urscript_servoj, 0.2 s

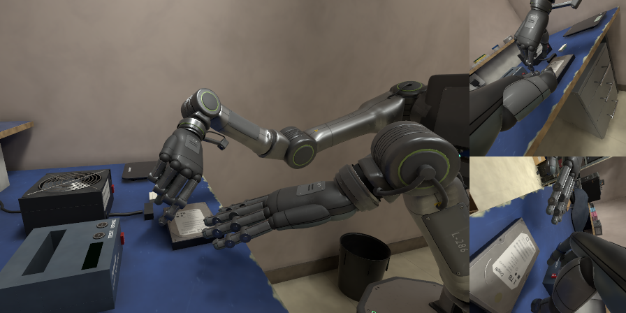R joints 67 14 53 50 -80 -88, 903 -116 808, 57 3 -82, -5 100 0, 46, tips 18 12 148, 18 99 149, 7 52 89, -12 48 79, -26 47 71. L joints 47 2 100 25 -99 -6, 722 52 777, 9 -14 -99, -81 57 -16, 53, tips 68 -109 82, 41 -173 112, 7 -187 116, -27 -175 112, -58 -146 99. Torso joints 483. Camera 920 376 1049, -31 -91 -27, -95 32 2
servoj([1.1629, 0.2505, 0.9320, 0.8776, -1.3921, -1.5341]) # right
rq_move(152) # right
set_thumb([0.018, 0.012, 0.148]) # right
set_index([0.018, 0.099, 0.149]) # right
set_middle([0.007, 0.052, 0.089]) # right
set_ring([-0.012, 0.048, 0.079]) # right
set_little([-0.026, 0.047, 0.071]) # right
servoj([0.8224, 0.0304, 1.7418, 0.4327, -1.7263, -0.1113]) # left
rq_move(136) # left
set_thumb([0.068, -0.109, 0.082]) # left
set_index([0.041, -0.173, 0.112]) # left
set_middle([0.007, -0.187, 0.116]) # left
set_ring([-0.027, -0.175, 0.112]) # left
set_little([-0.058, -0.146, 0.099]) # left
set_torso([0.483])

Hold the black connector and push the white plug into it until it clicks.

set_thumb([0.017, 0.011, 0.148]) # right
set_middle([0.008, 0.052, 0.089]) # right
set_little([-0.025, 0.047, 0.070]) # right
servoj([0.8215, 0.0300, 1.7416, 0.4324, -1.7258, -0.1119]) # left
rq_move(135) # left
set_thumb([0.065, -0.109, 0.080]) # left
set_index([0.041, -0.174, 0.111]) # left
set_ring([-0.027, -0.176, 0.112]) # left
set_little([-0.059, -0.147, 0.098]) # left
